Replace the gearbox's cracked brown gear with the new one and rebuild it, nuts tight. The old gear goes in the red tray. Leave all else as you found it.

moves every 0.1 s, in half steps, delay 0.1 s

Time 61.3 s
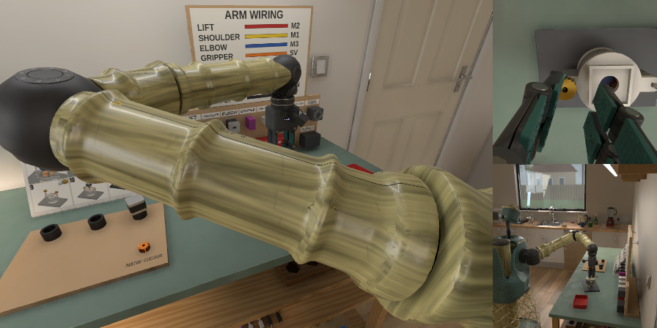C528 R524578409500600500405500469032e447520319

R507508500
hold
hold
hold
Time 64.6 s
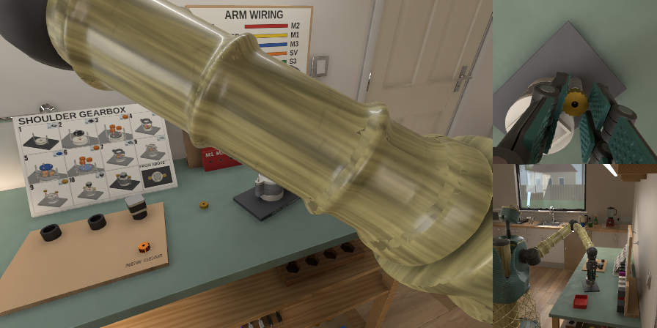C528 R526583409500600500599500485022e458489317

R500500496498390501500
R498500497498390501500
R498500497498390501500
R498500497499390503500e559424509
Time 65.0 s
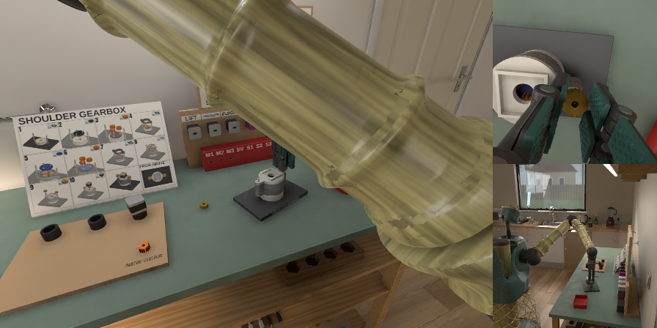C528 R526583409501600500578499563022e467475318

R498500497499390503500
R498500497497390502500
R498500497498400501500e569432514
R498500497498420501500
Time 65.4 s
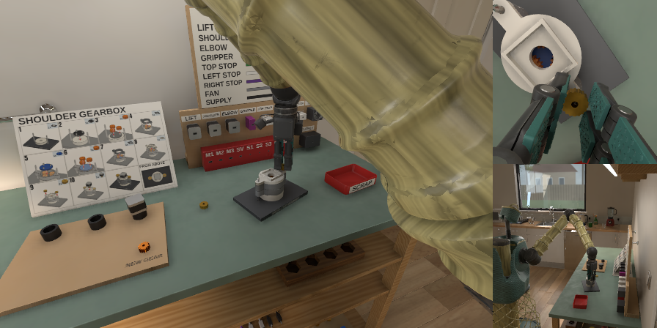C528 R526583409501600501509499600022e480460320

R498500497498446501500
R496500498498474501500
hold
hold
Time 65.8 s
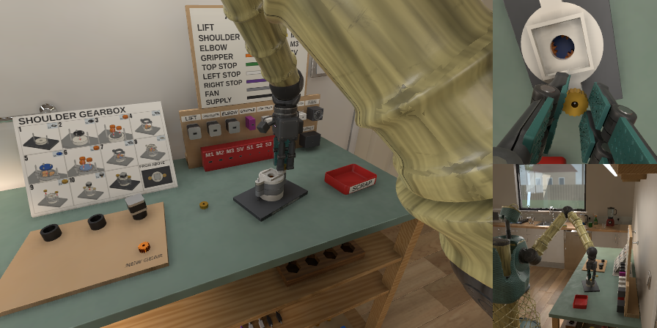C528 R526583409501600501483500599022e485456321

R499500498500500500500
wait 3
R500500500500500500500
hold
hold
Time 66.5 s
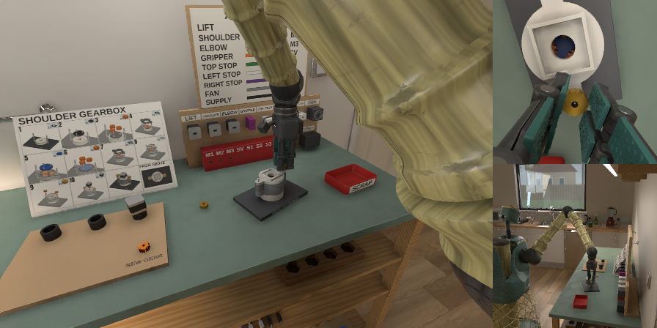C528 R526583409501600501482500598022e486455321

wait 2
R499500498498528501510
R498500497498558501508
R498500497498582501500
R499500498500598500500
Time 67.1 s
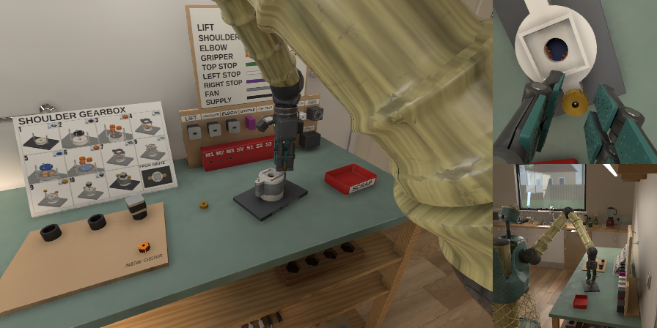C528 R526583409501600500503500600030e481459320

R502500499500608500500
R502500499500610500500
R502500499500610500500e453562496
R502500499500610500500
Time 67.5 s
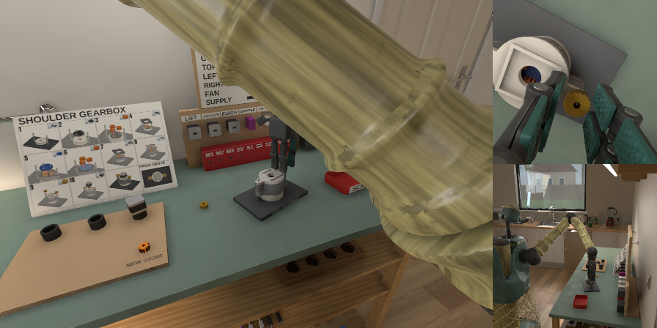C528 R525583409500600500573500568030e468474318

R502498499500610500500
R502498499500608500500
R500500500500606500500
R502500499500606500500
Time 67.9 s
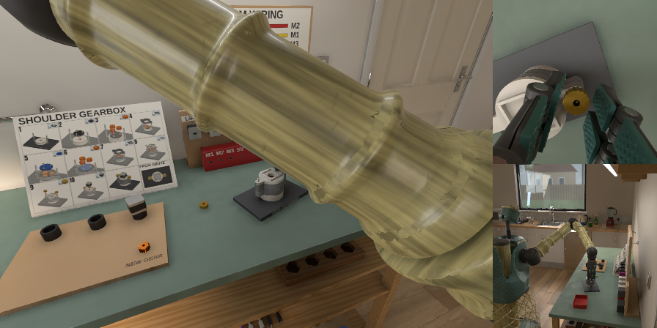C528 R525583409500600500598500482030e457491317

R502500499500604500500
R502500499500604500500
R502498499500604500500
R502498499500604500500
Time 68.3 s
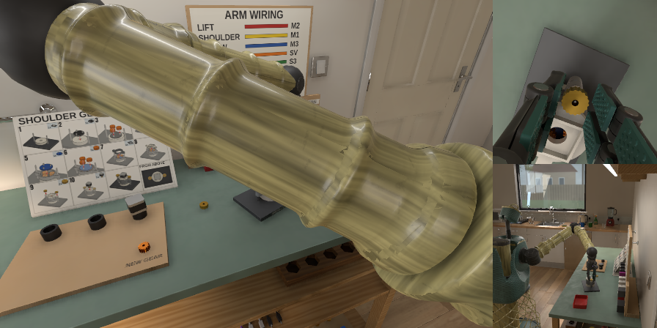C528 R525583409500600500564500423030e453500318

R502500499500604500500
R500500500500604500500
R500500500500604500500
R502498499500604500500
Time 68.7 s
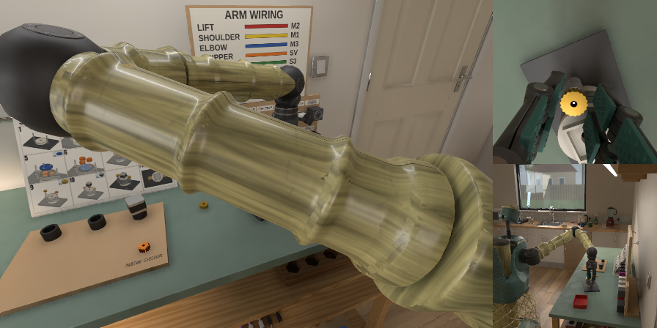C528 R525583409500600500481500402030e448513318

R502498499500604500500
R502500499500604500500
R502500499500596500500
R502498499500578500500
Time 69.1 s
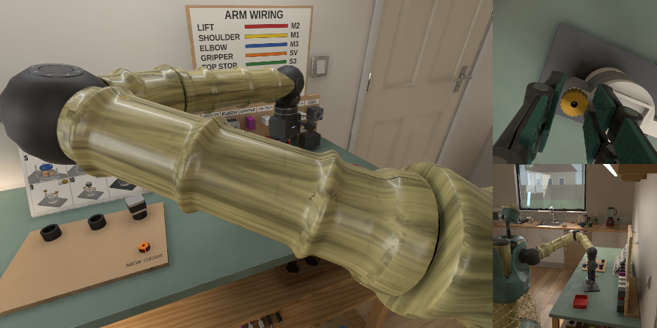C528 R525583409500600500423501436030e447520319

R502498499500542500483
R502500499498490501500
R499500498498444501500
R501498497500416500500
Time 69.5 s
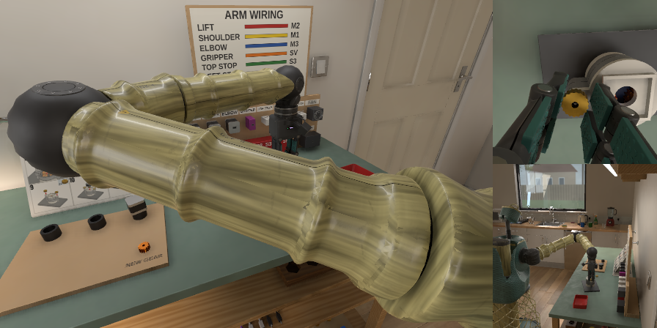C528 R525584409500600500410500456021e447521319

R501498497501400502500
R501498497501394502500
R501500497500394500504
R501500497500396500500
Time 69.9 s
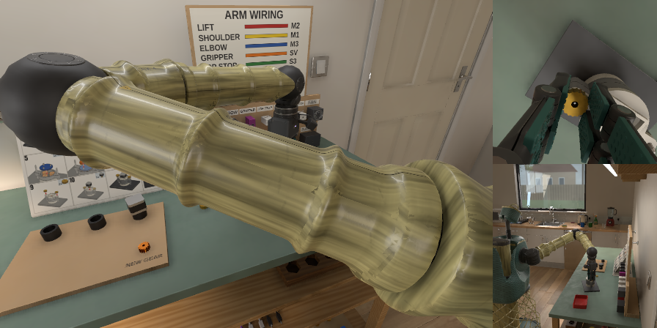C528 R526583409500600500463500407021e448513318

R501500497500394500500
R499500498500394500500
R499500498498394501500
R499500498498396501500
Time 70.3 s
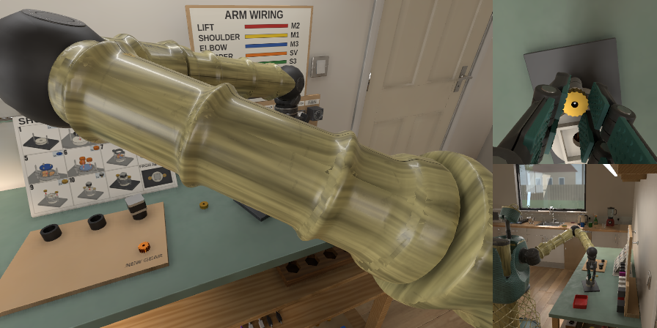C528 R526583409500600500540500408021e452503318

R501500497499396503500
R499500498501396502500
R498500497500396500500
R498500497498394501500
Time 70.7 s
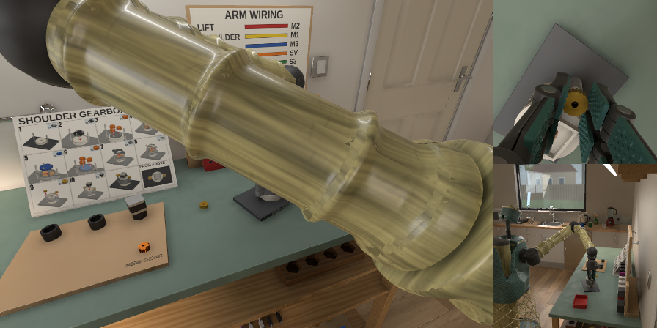C528 R526583409500600500593500464021e456492317

R498500497498392501500
R498500497499390503500
R498500497499390503500e548426506
R498500497499390503500
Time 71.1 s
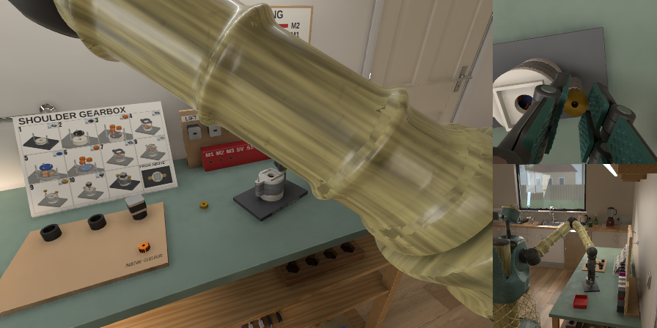C528 R526583409501600500594499534021e462482317

R498500497498390501500
R498500497498390501500
R496500498497392502500e571424513
R496500498498406504500
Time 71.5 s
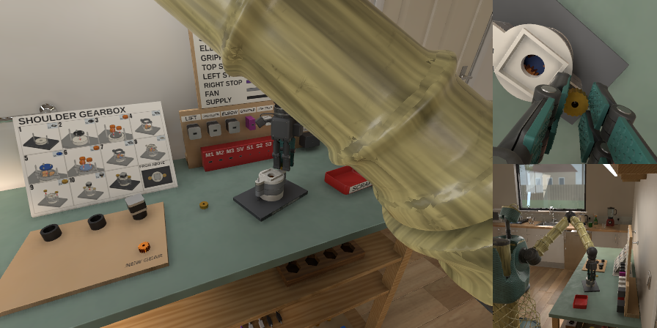C528 R526583409501600501529499596021e477464319

R496500498498428504500
R496500498499458503500
hold
hold
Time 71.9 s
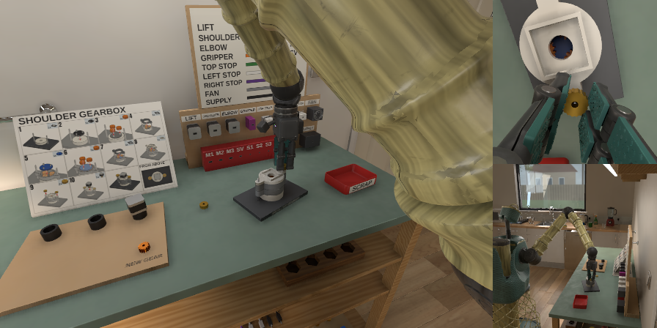C528 R526583409501600500484500599021e484457321

R499500498500500500500
hold
hold
hold
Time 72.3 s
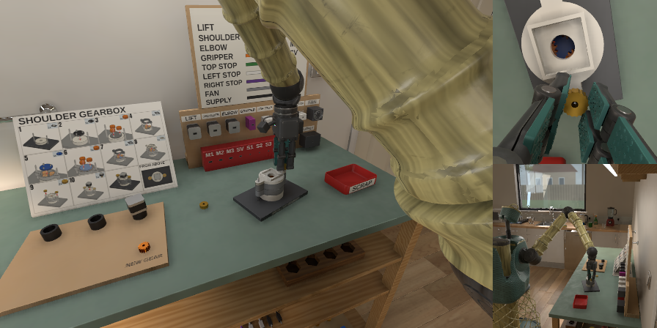C528 R526583409501600500483500599021e484457321

R500500500500500500500
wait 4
R499500498498526501510
R498500497498556501500
R498500497500582500500
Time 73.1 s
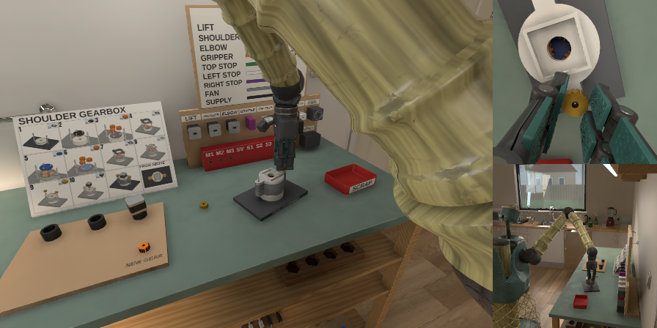C528 R526583409500600499503501600031e480460320

R499500498502600499500
R502500499500608500500
R503500501500610500500
R503500501500608500500
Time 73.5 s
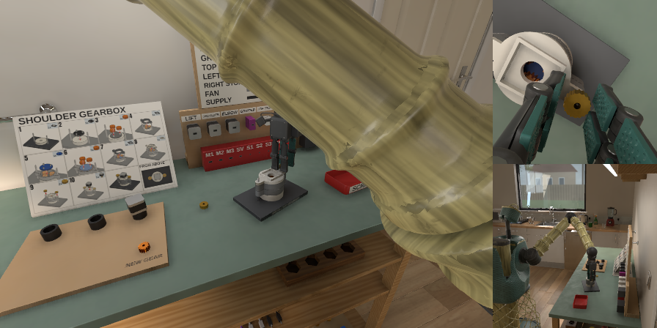C528 R526583409500600500573500568031e467475318

R502498499500608500500
R501498497500610500500
R500500500500610500500e467556499
R500500500500606500500
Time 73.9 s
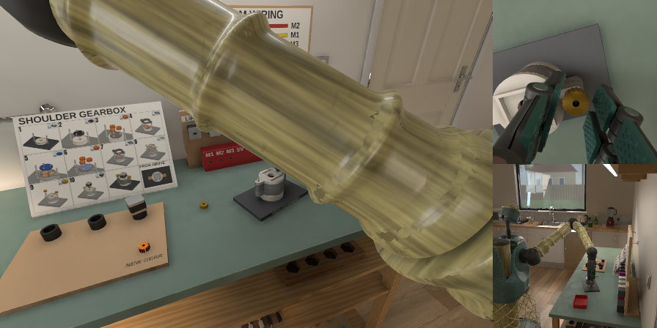C528 R525583409500600500600500492031e458489318

R502498499500606500500
R502498499500604500500
R502500499500604500500
R502500499500604500500
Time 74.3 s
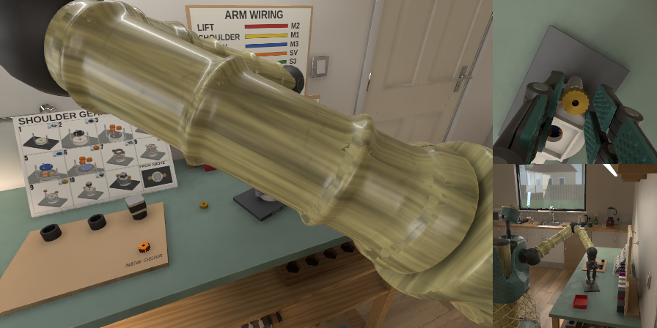C528 R525583409500600500564500423031e452501318

R502500499500604500500
R502498499500604500500
R502500499500604500500
R502500499500604500500
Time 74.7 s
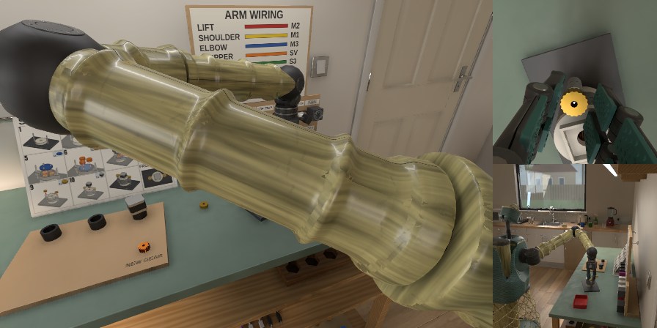C528 R526583409500600500491500400031e449511318

R500498500500604500500
R499498498500604500500
R502500499500604500500
R502500499500598500500
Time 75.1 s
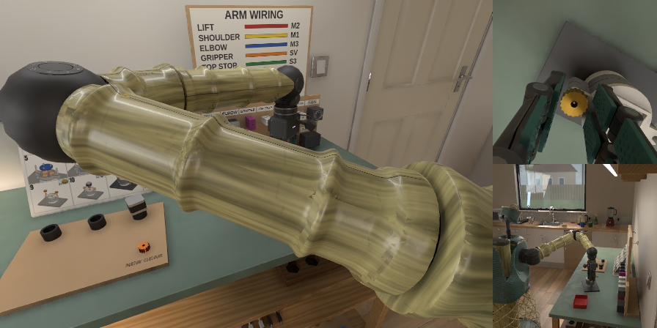C528 R525584409501600500423501436031e447520319

R502498499500578500500
R502498499500542500483
R502498499499490503500
R502500499499444503500
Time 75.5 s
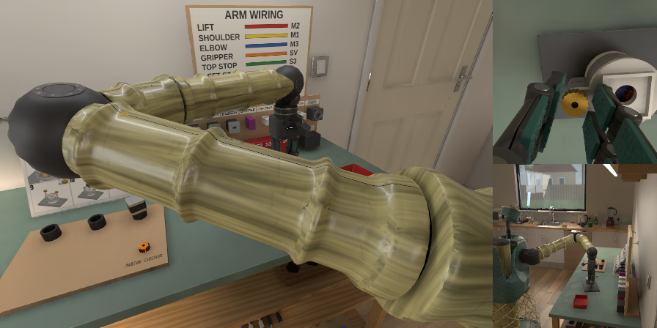C528 R525583409500600500407500462021e446523320

R501500497500414500500
R501500497500400500500
R501500497500396500500
R501500497500396500504
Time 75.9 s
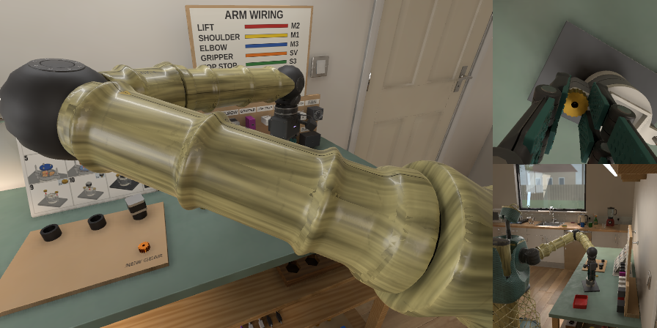C528 R526583409500600500454500411021e448515319

R501500497500396500500
R501500497500394500500
R501500497498394501500
R499500498498394501500
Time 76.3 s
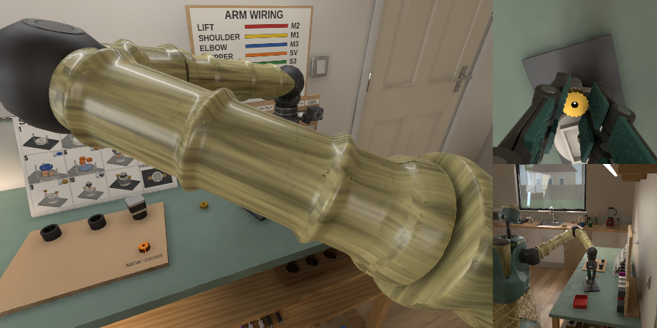C528 R526583409500600500521500402021e450509318

R499500498498396501500
R499500498501396502500
R499500498501394502500
R499500498498394501500
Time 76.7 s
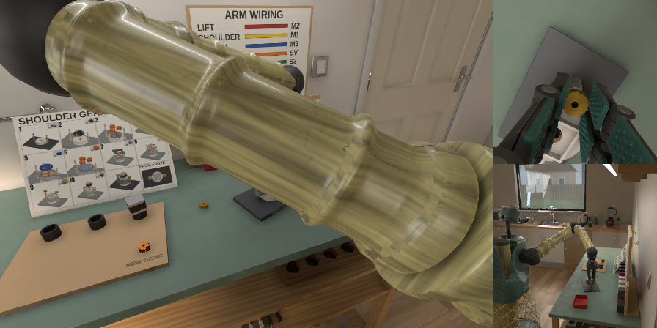C528 R526583409500600501584500446021e454498318

R498500497498394501500
R498500497499392503500
R498500497499390503500
R498500497498390501500
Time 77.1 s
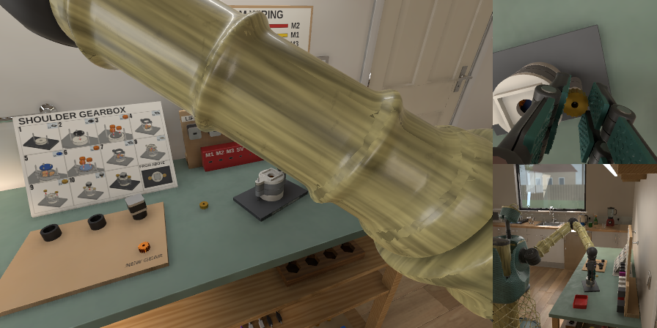C528 R526583409500600500597500524021e460486318

R498500497498388501500
R498500497499388503500
R498500497499390503500e562424509
R498500497498392501500
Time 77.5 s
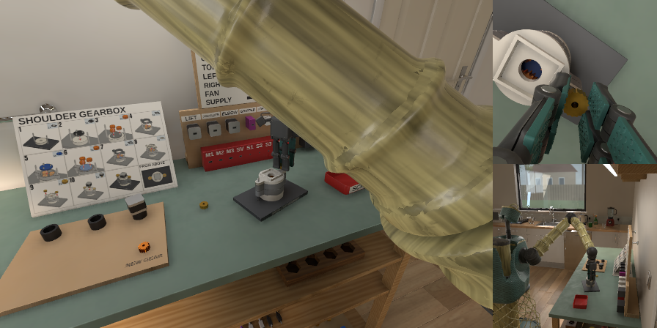C528 R526583409501600501538499592021e472469318

R498500497498406501500
R496500498497428502500
R496500498497458502500
R496500498499484503500
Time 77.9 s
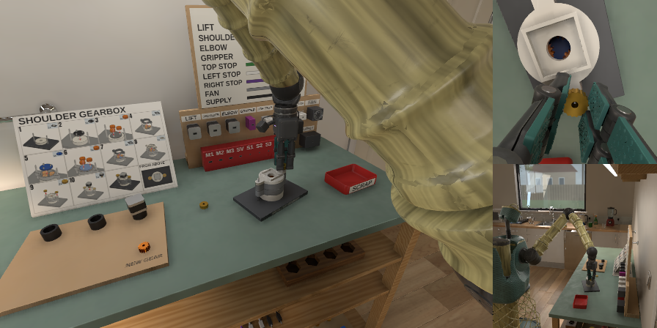C528 R526583409501600500485500599021e481459320

hold
hold
R499500498500500500500
hold
hold
hold
R500498500
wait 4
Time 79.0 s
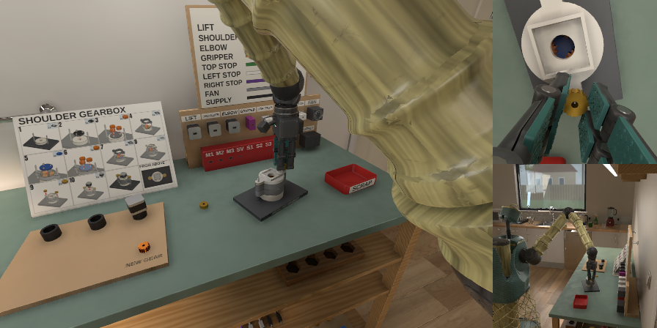C528 R526583409501600500483500599021e482458320

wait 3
R499500498498526501510
R498500497498554501500
R498500497500580500500
R501500497500600500500
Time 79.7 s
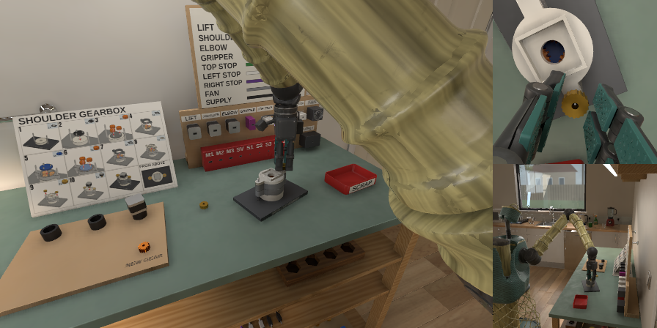C528 R525583409500600500520500598031e475465319

R502500499500608500500
R503500501500610500500
R502500499500610500500
R502500499500610500500
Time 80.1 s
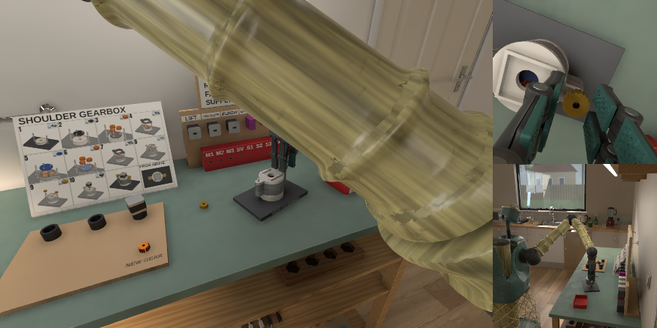C528 R526583409500600500586500552031e463480318

R502498499500610500500
R502498499500608500500
R500500500500606500500
R500500500500606500500
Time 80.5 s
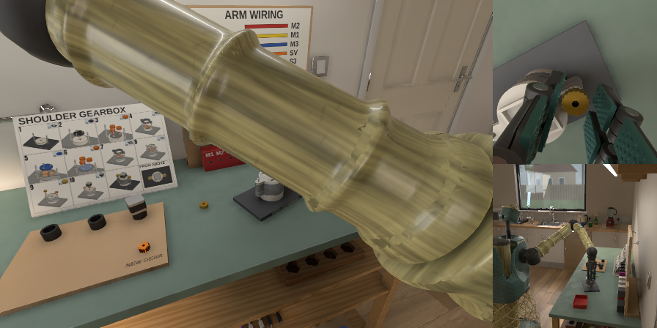C528 R525583409500600500596500473031e455494318

R502500499500604500500
R502500499500604500500
R502498499500604500500
R502498499500604500500
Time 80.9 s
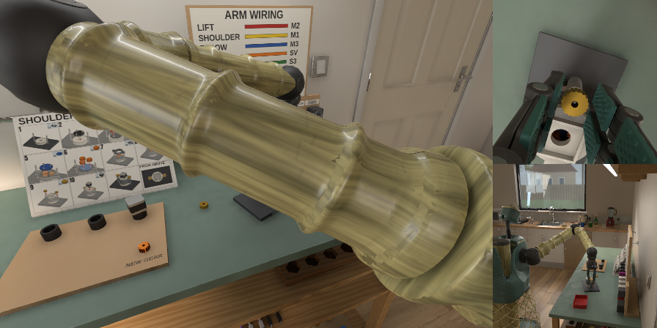C528 R526583409500600501548500412031e451505318

R502500499500604500500
R502500499500606500500
R500500500500604500500
R502498499500604500500
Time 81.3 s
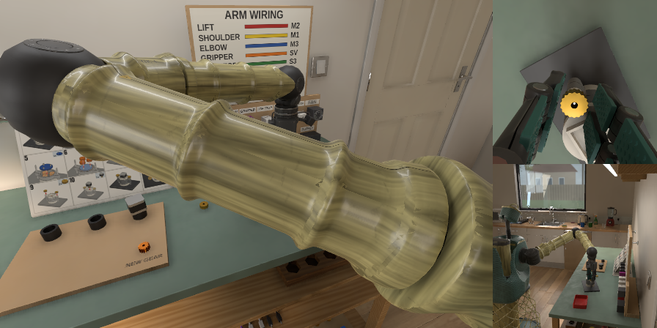C528 R525584409500600501472501404031e448515319

R502498499500604500500
R501498497500604500500
R502500499500596500500
R502500499500580500500
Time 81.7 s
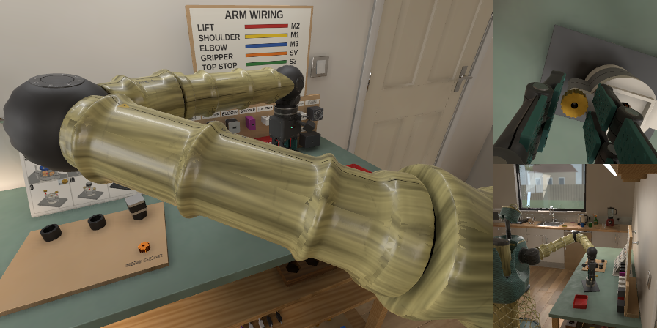C528 R525583409501600500417501444031e446521319

R502500499500542500483
R499498498499490503500
R499498498499444503500
R502498499500414500500
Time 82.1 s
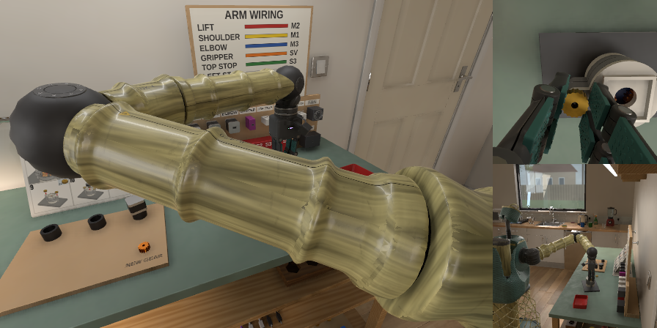C528 R525584409500600500413500450022e446523320

R501498497500400500500
R501498497500394500500
R501498497500394500500
R501498497500396500500
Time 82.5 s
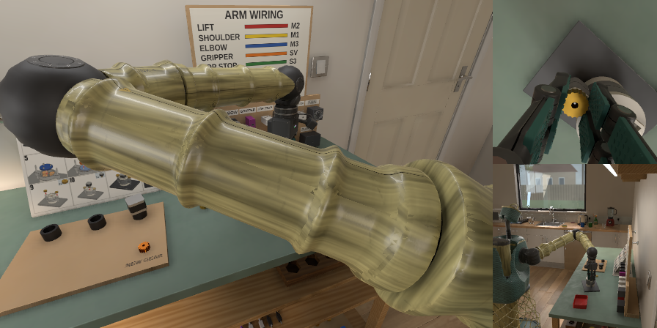C528 R526584409500600500473500404021e448514319

R501498497500396500500
R501498497499396503500
R501498497498396501500
R501498497500394500500
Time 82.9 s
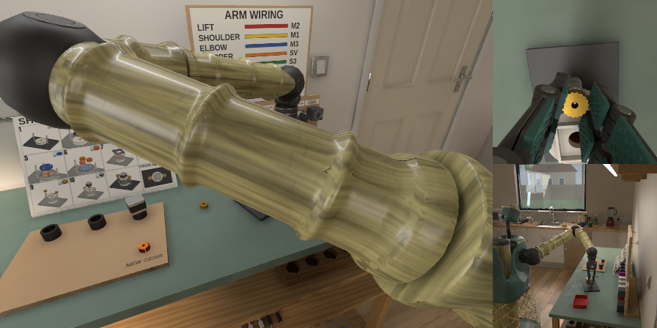C528 R526583409500600500549500413021e451505318

R501498497500396500500
R501498497498396501500
R501498497498394501500
R499498498499394503504
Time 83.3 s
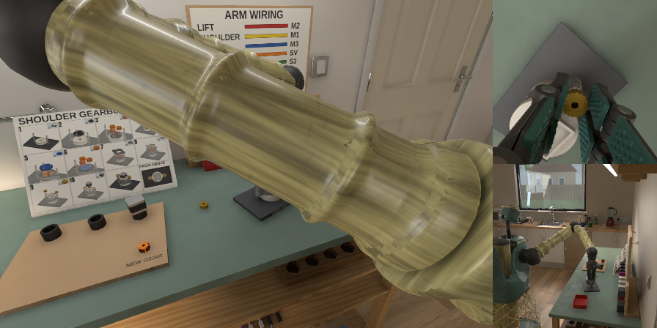C528 R526583409500600500597500474021e455494318

R499498498499392503500
R499500498498390501500
R498500497498390501500
R498500497499392503500
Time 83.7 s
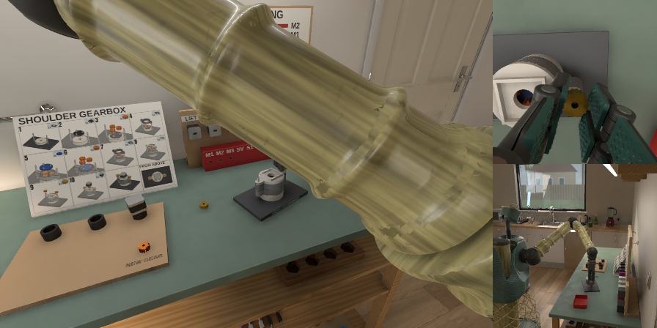C528 R526583409501600500585499553021e463481318

R498500497499390503500
R498500497499390503500
R498500497498392501500
R498500497498408501500
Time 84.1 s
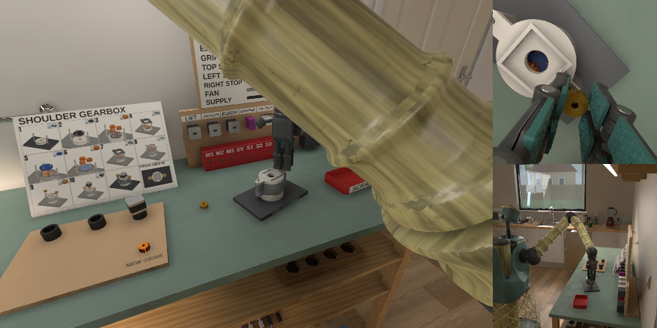C528 R526583409501600500519499598021e473467319

R498500497499428503500
R498500497499456503500
R496500498498484501500
hold
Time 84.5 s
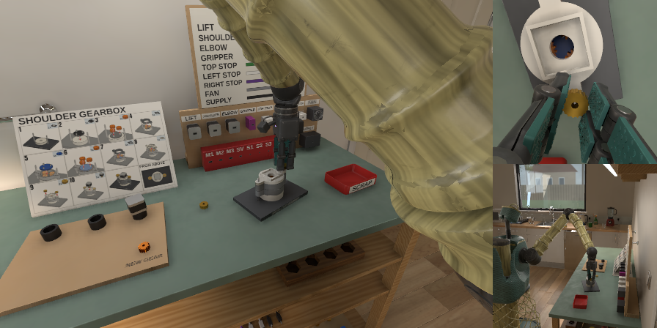C528 R526583409501600500483500599021e479461320

hold
R499500498500500500500
hold
hold
